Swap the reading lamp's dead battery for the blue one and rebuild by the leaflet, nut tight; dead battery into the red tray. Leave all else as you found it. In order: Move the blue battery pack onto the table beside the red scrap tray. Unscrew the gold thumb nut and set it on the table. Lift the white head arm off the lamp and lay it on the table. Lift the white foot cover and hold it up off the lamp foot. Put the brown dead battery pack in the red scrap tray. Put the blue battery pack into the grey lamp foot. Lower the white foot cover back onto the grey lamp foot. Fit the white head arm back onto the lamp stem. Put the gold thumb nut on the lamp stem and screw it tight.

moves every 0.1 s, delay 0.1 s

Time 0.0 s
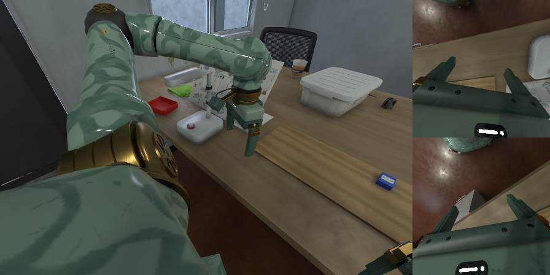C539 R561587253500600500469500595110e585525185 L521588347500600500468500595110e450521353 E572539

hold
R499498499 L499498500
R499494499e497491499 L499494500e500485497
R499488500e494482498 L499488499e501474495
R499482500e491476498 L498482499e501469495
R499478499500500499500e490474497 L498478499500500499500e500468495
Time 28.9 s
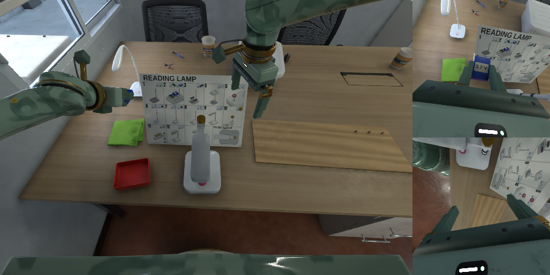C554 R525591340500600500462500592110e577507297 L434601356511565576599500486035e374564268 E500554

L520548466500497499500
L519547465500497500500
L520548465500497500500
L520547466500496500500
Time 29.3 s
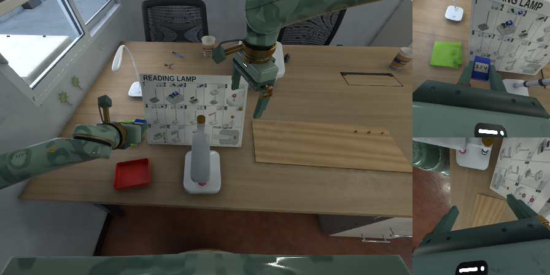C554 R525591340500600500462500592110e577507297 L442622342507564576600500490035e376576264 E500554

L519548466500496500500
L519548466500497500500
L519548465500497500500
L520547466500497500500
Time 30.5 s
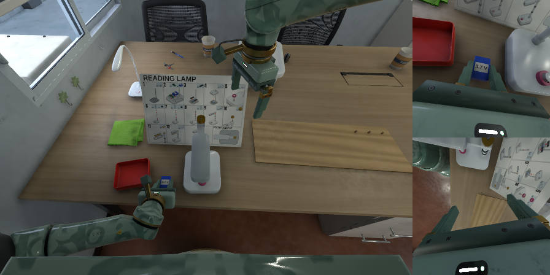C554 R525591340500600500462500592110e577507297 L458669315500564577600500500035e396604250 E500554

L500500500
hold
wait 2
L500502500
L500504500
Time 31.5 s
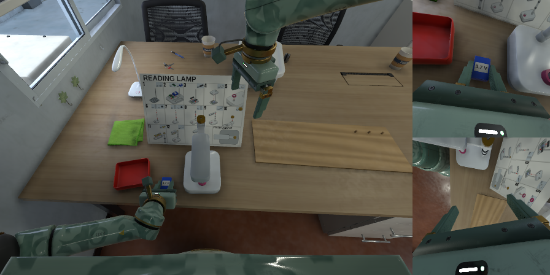C554 R525591340500600500462500592110e577507297 L458672315500564577600500500035e397605250 E500554

L500505500e502500504
L500500500
hold
hold
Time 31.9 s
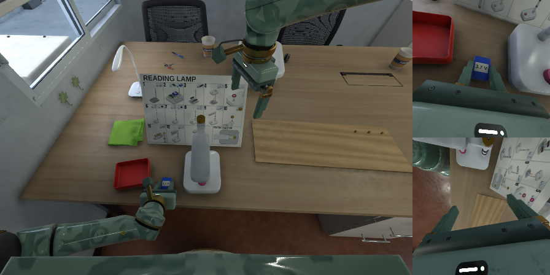C554 R525591340500600500462500592110e577507298 L458672315500564577600500500035e397605251 E500554

hold
hold
hold
L500500499500500500515e501502496
hold
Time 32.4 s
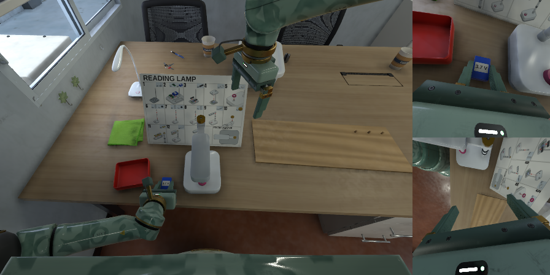C554 R525591340500600500462500592110e577507297 L458672315500564577600500500035e397605251 E500554

hold
hold
hold
hold
L500484497
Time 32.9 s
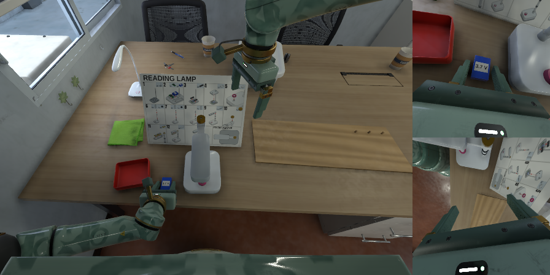C554 R525591340500600500462500592110e577507297 L458672315500564577600500500050e397605250 E500554

L498469494500500500503
L490460493500502500500
L479461494500504500503
L462468497500506501500
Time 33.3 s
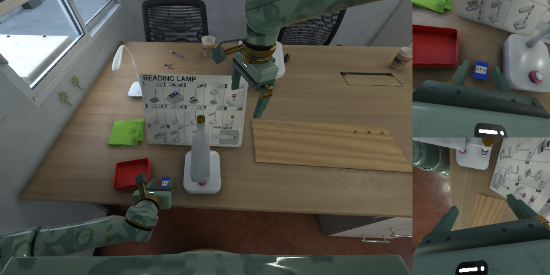C554 R525591340500600500462500592110e577507297 L455660313502564577600500498056e392602249 E500554

L450477500500508501503
L451484501500509500500
L459488501500508500500
L472492500500505500500
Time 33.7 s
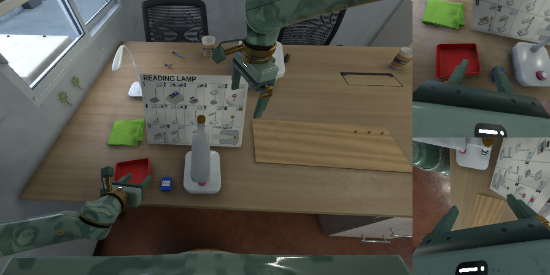C554 R525591340500600500462500592110e577507297 L437651313510564576599500487059e375584246 E500554

L482495500500503500500
L490497500
L493498500500501500500
hold
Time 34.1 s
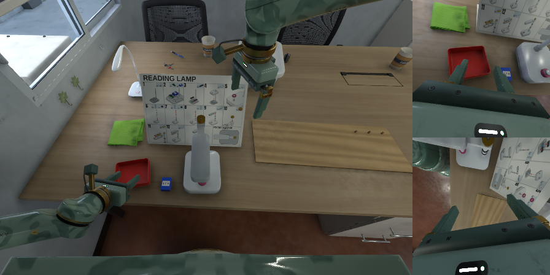C554 R525591340500600500462500592110e577507297 L430649313513564575599500483059e368575244 E500554

hold
L500500500
hold
R497500500500500500478
R483500501e491508506
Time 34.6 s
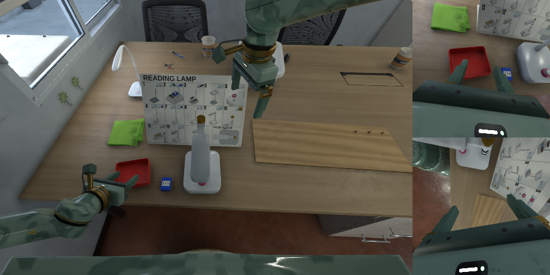C554 R525591340500600500462500592107e577507297 L429649313513564575598500482059e368574243 E500554

R467501502500500500470e478511510
R455502503e467510510
R453502503500500500491
R463502502
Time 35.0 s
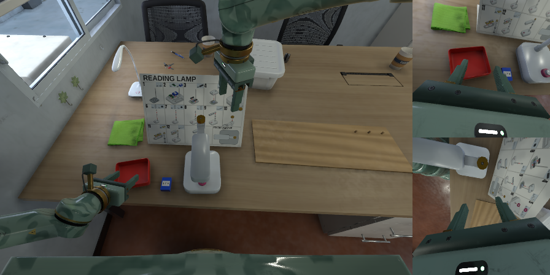C554 R511592341500600500462500592053e568510301 L429649313513564575598500482059e368575243 E500554

R477501501501500500497
R487500500
R492500500
hold
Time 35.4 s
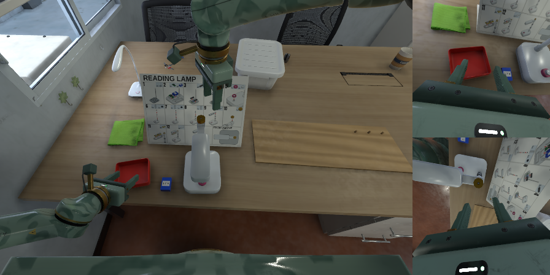C554 R502592342500600500462500592050e558513302 L429649313513564575598500482059e368575243 E500554

hold
L500499500
hold
hold
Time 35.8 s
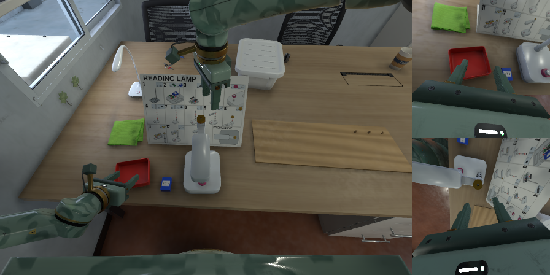C554 R501593342500600500462500592050e557513302 L429649313513564575598500482059e368575243 E500554

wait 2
R492511496500500500493
R485522492499500500488
R483529491
R487528494
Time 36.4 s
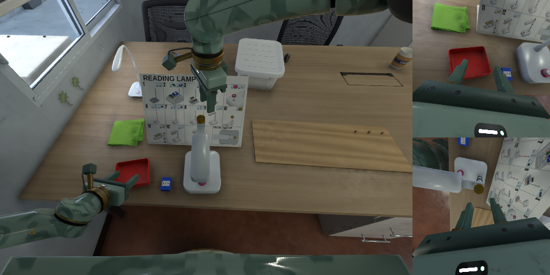C554 R498597340500600500462500592038e555515303 L429649313513564575598500482059e368574244 E500554

R493523496
R497516498
R500510499
R500506500
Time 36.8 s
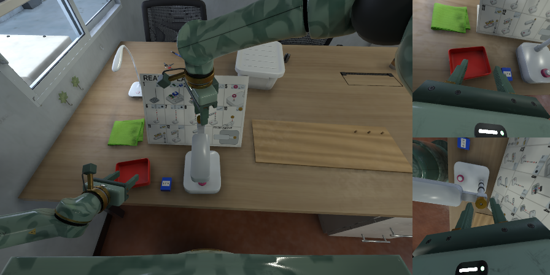C554 R495607338500600499462501592038e551521305 L429649313513564575598500482059e368574243 E500554

hold
hold
R500500499500500500462
hold
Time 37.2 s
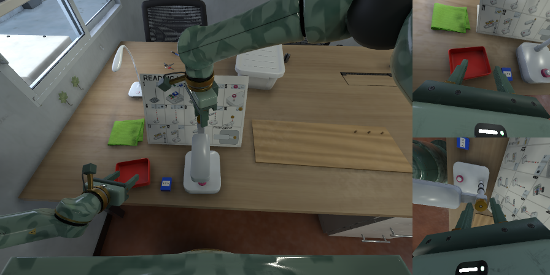C554 R495608339500600500462501592038e551522305 L429649313513564575598500482059e368574243 E500554

hold
R500500500
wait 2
R500500500500490500500
R500500500500480500500
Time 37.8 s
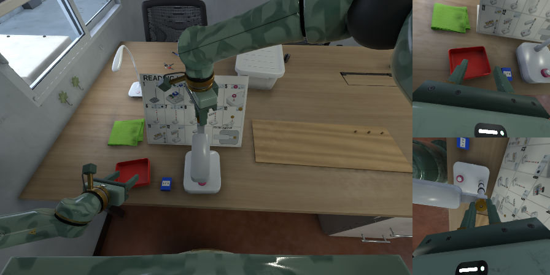C554 R495608339500600500462500592024e551522305 L429649313513564575598500482059e368574244 E500554

R500500500501474500500
R500500500501474500500
R500500500500479500500
R500500500500485500500
